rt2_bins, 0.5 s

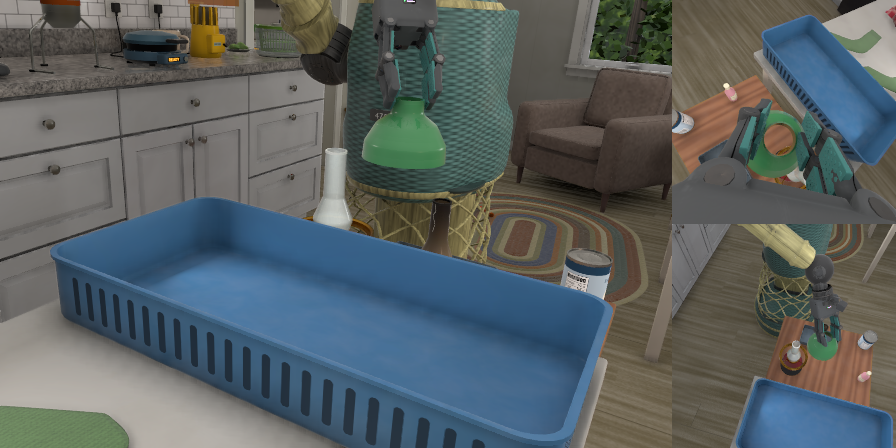R 693 272 344, 49 39 -78, 62 -78 0, 43. Camera 1442 584 441, -82 -46 -35, -50 86 5

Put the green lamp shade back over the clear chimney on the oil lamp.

0 139 57 127 128 128 107 180
